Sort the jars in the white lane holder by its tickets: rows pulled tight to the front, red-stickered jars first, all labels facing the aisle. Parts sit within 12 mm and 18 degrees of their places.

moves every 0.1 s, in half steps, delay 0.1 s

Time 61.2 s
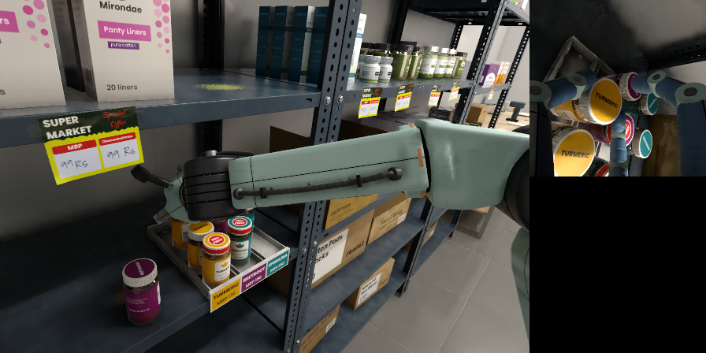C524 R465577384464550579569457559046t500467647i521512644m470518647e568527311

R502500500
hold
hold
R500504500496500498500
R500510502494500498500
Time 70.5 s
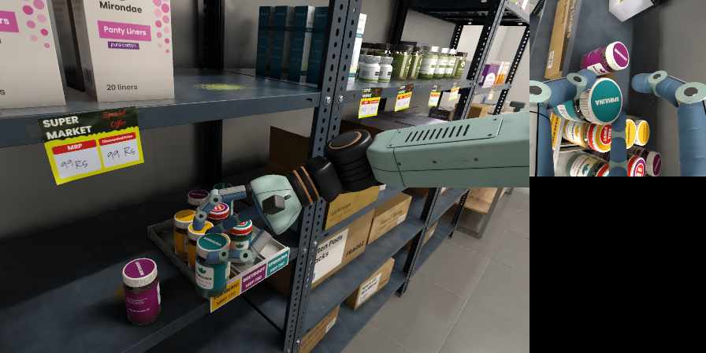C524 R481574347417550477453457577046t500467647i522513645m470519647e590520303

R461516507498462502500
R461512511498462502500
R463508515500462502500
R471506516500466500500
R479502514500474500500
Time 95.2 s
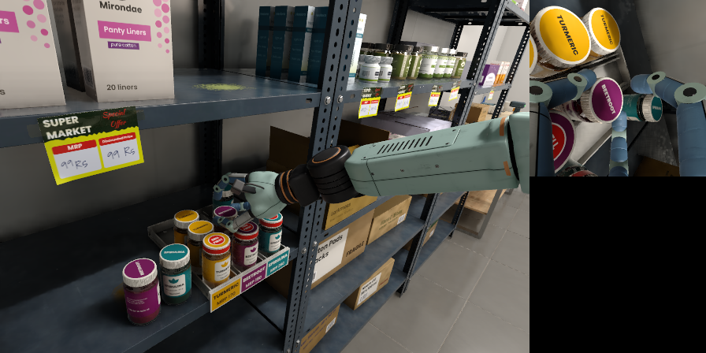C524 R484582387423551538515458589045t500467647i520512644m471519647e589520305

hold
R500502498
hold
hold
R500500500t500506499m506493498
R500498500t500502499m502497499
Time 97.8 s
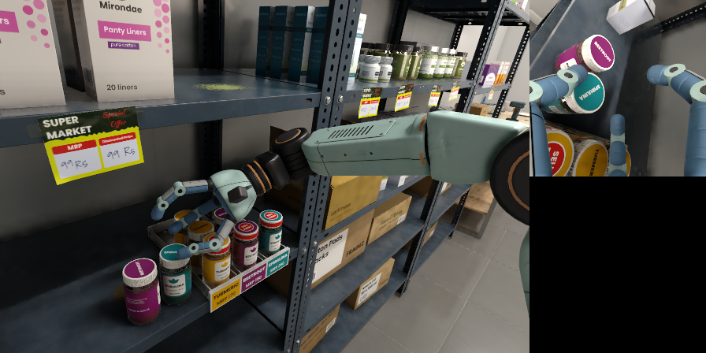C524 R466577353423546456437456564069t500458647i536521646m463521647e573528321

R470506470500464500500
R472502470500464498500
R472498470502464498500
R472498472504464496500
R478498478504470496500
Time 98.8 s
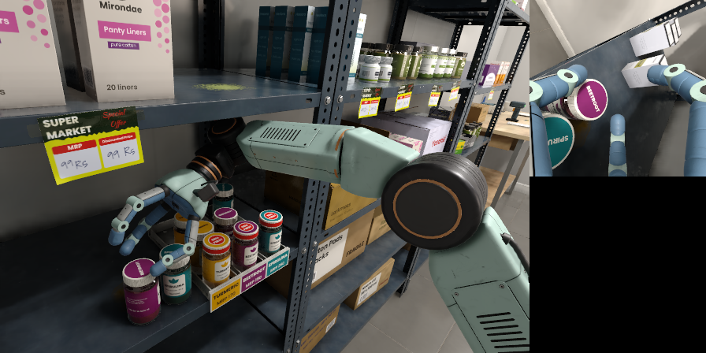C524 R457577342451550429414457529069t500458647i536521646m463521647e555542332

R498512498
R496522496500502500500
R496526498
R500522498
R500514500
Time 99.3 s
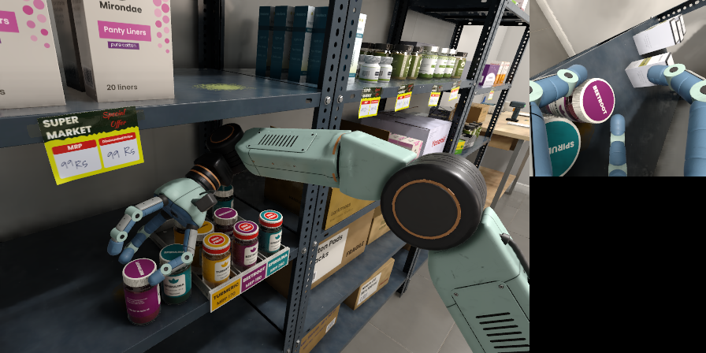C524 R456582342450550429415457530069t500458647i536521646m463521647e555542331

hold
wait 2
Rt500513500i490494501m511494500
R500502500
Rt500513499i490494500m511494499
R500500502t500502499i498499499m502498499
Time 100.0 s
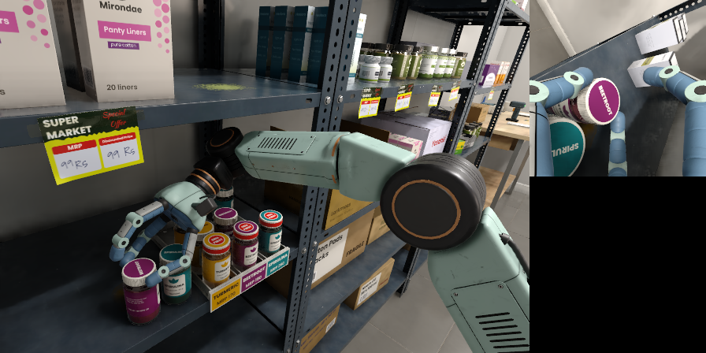C524 R456583342450550429415457530055t500466647i530517647m469518647e554542331

R498492504500504500500t500505498i497498498m506494497
R494484506500510500500t500506498i496498498m508492497
R485484513500520502500t500508498i495497498m509492497
R478490524500528502500
R479492533500534500500m507492498
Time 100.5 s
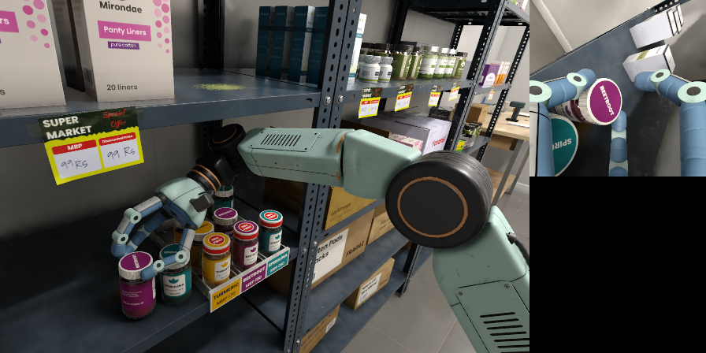C524 R453581344442550435419456539047t500467647i523513645m471519647e557540330

R481494539500536500500
R485496543500538500500
R488498547500538500500
R492496550500538500500
R494496556500540500500
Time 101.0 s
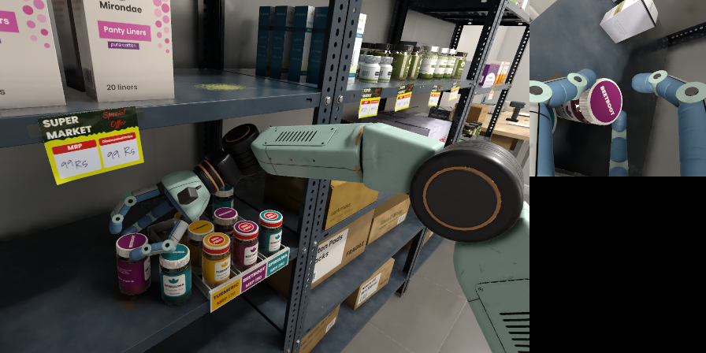C524 R448579356424550458437457564046t500467647i522512644m471519647e562535327

R496494558500538502500
R497492560500538502500
R501490564500538502500
R505490569502538504500m507490497
R509494571502536502500
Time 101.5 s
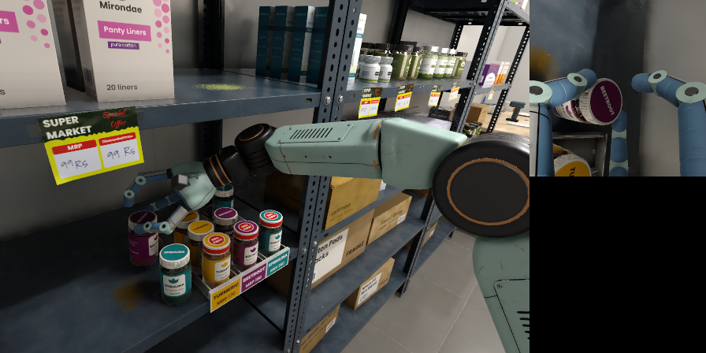C524 R448577374413548487464456583046t500467647i522512644m471519647e566533325

R513496569500534500500
R521498566500534500500
R528500558502532500500
R538498549502530500500
R547500542500528500500
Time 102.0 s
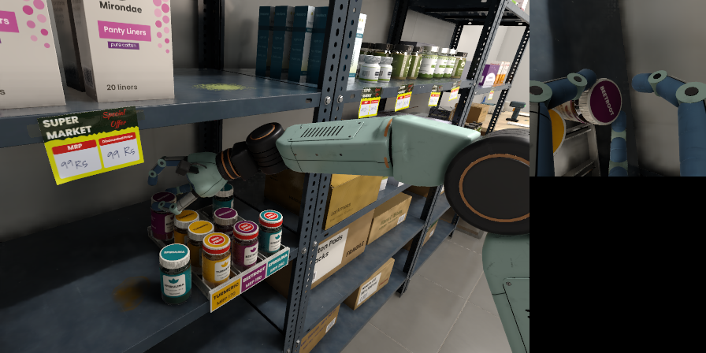C524 R453577392413547515491456589046t500467647i522512644m470519647e569530323

R554500528500526500500
R559500517500526498500
R560500507498524496500
R554500500498520496500
R540502497498514498500
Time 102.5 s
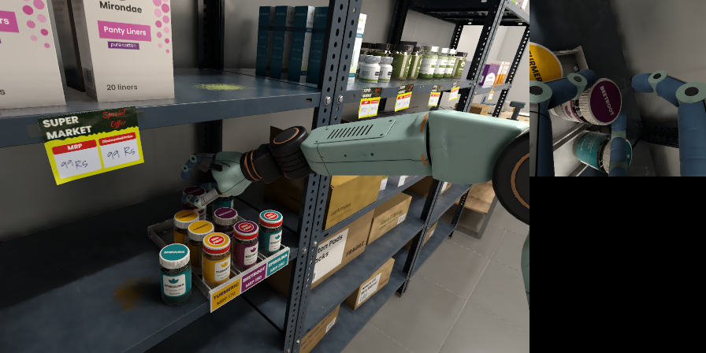C524 R469577398420549534512457589046t500467647i522512644m470519647e578525316

R528500496500510498500
R518500497500506498500
R510500497
hold
R500500500500500498500
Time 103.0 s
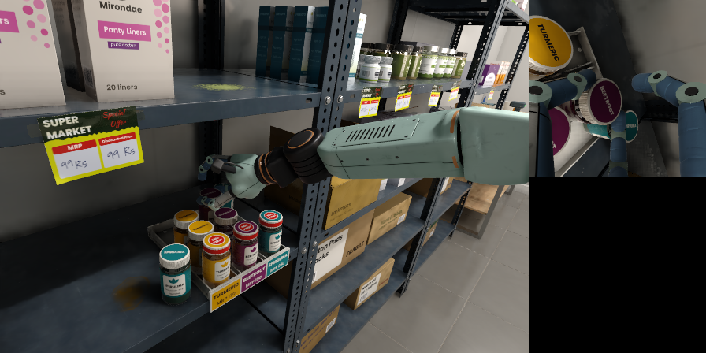C524 R474577398423549539517457588046t500467647i522512644m470519647e581523313

R500500500
hold
Rm506490497
R498500498498500498500
R496500496
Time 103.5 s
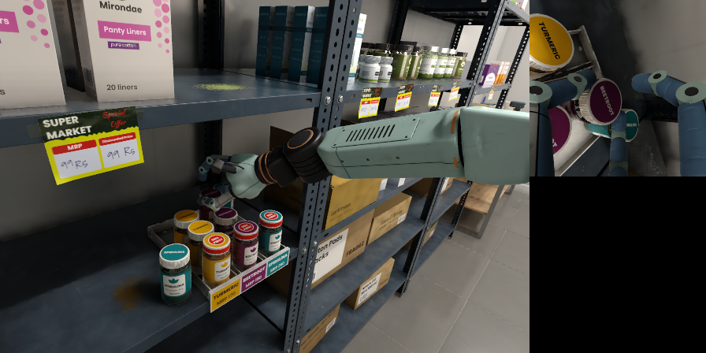C524 R475577398423550539517457589047t500467647i522512644m470518647e581523313

R496504498498500498500
R500510500498500498500
R500514500
R502514498
R504514496
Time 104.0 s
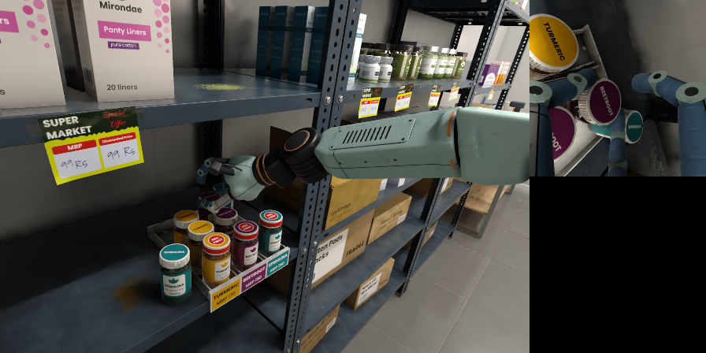C524 R474579397424552539516458589047t500467647i522512644m469518647e580524313

R506512494
R509508491
R513506487
R511506487
R509506493
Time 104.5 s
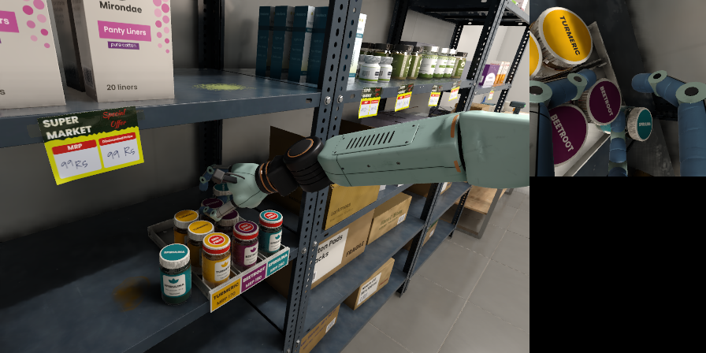C524 R476582395424552539516458589047t500467647i522512644m469518647e582523312

R504506496
hold
R500502500
hold
Rt500505498m505493498
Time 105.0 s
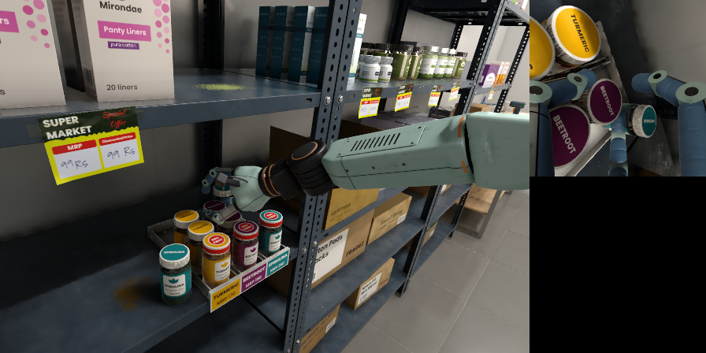C524 R477583394424552539516458589047t500467647i522512644m470518647e582522311

R500500500t500502500m502498500
R500498500t500499500i501501500m499500500
Rt500497500i503502500m497501500
R500496500t500495500i505503501m495502500
R500488502500502498500t500490499i512507501m491504499
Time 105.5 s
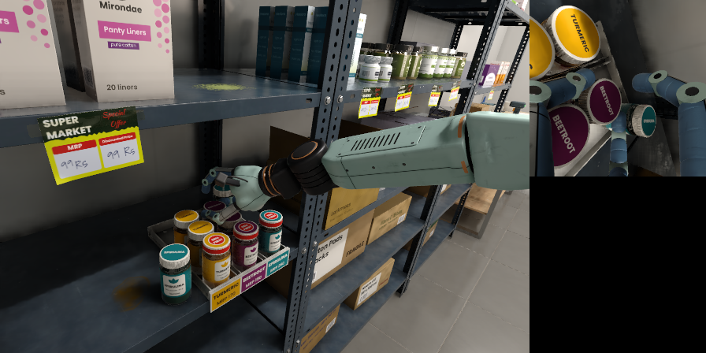C524 R477582394424552539516458589051t500464647i523513644m468520647e582522311

R504476504498506498500t500493500i511507502m494503500
R507468511496512496500t500496500i509505502m498500500
R509464515496518494500i505503501
R508470521496522494500t500501500
R508482523498526496500i502501500
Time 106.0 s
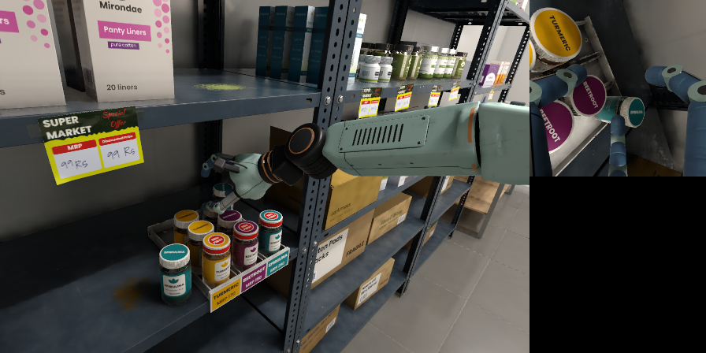C524 R479575397431556545524459588069t500457647i535520647m463522647e583522310

R508494527500528500500
R506502527502526502500
R504508524504526504500
R502510524506526504500
R500510528506526504500
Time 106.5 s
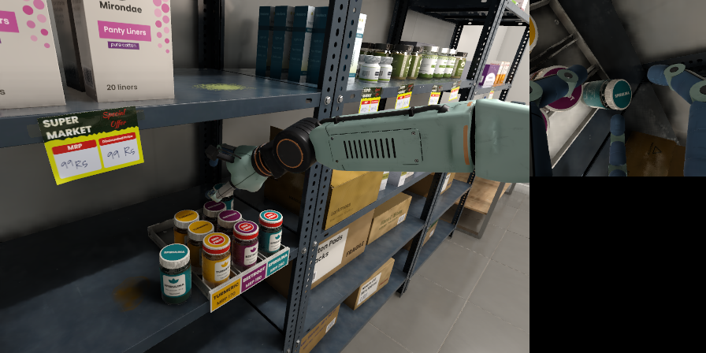C524 R481575404443555561545458579069t500457647i537521647m463521647e581523311

R499510534504528504500
R495508542504532502500
R493506544506534502500
R493504538504528502500
R496500526502520502500
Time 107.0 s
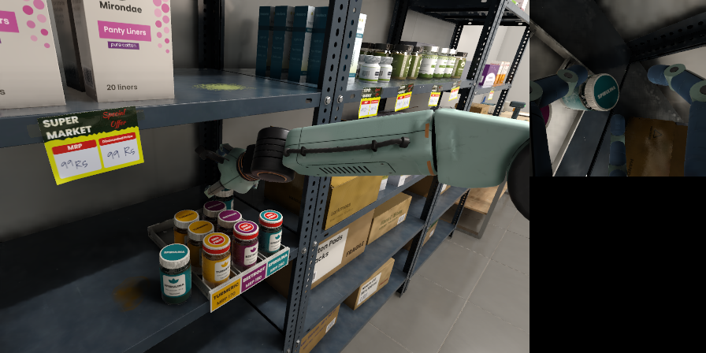C524 R481577415462551577566457561069t500457647i537521647m463521647e572527317

R501498514502510500500
R500500504
hold
hold
R500510504
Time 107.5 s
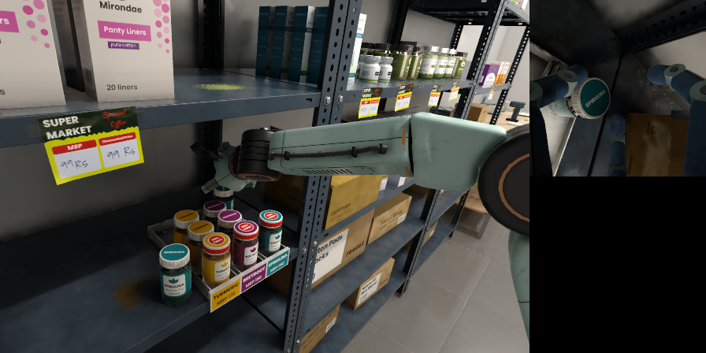C524 R481577418466550580570457557069t500457647i537521647m463521647e570528318

R499520510
R499526508
R500524504
R500512500
R500504500
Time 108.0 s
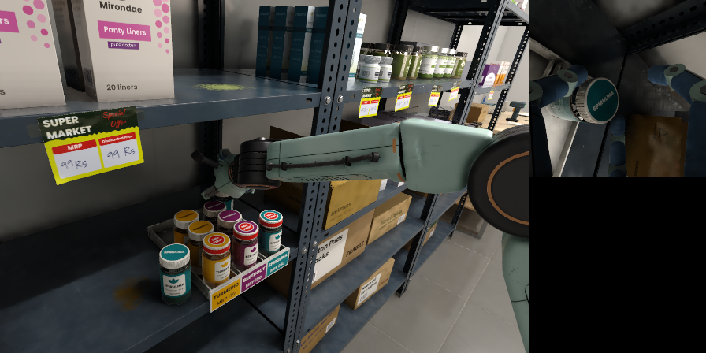C524 R480582419466550580570457557069t500457647i537521647m463521647e569529319

hold
hold
R500502500t500512500i490494500m511494500
Rt500513500
R500502500t500513500i489494500m511494500
R500500500500502500500t500502499i496498500m502498499
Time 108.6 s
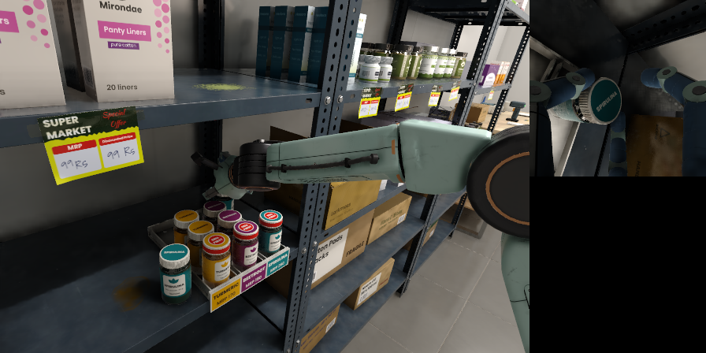C524 R480583419466550580570457557052t500466648i528516647m470519648e569529319

R502490498500506500500t500504498i498499499m506494497
R504484496500510500500t500506497i497498498m508492496
R509486491500520500500m508493497
R511490487500532500500t500508498i496498499m508493498
R511494487500536500500
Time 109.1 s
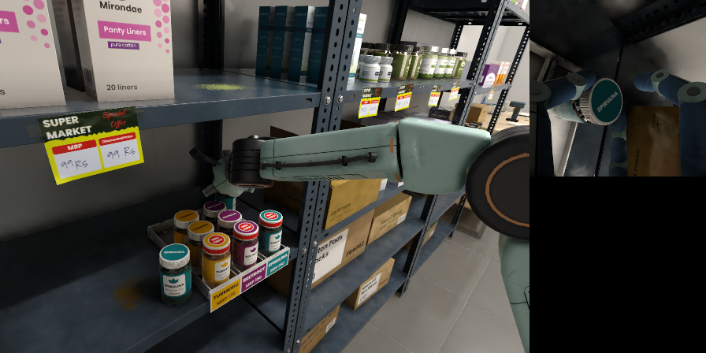C524 R483580417479550584578457545048t500466647i523513645m471519647e567530319

R511496487500536500500
R511496485502538498500
R511496483502536498500
R511494485502536500500m507491497
R511492485504536500500
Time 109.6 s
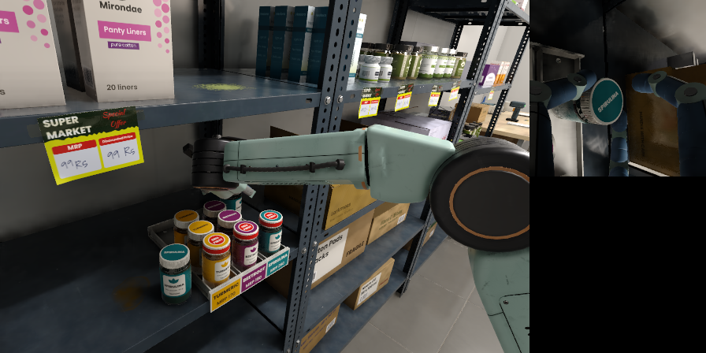C524 R487578413508549587589457516046t500467647i521513645m471519647e558535320

R511494485502538498500
R511496485500536498500
R511496487500536500500
R511498487500534500500
R509500489498528500500
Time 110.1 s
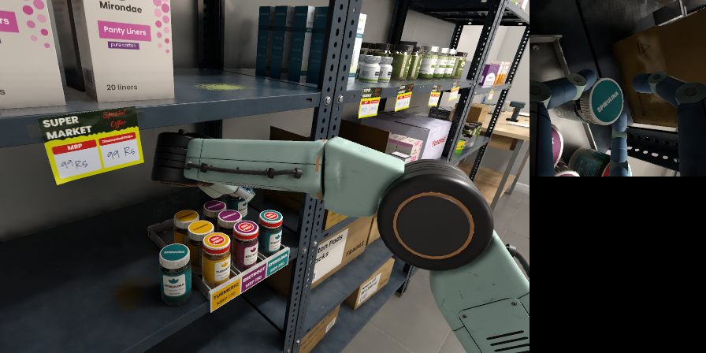C524 R491577409537549579589457485046t500467647i521513645m471519647e546544323

R507500492498522500500
R504500496500514500500
R502500498500508500500
R502500498500504500500
Rm506490498
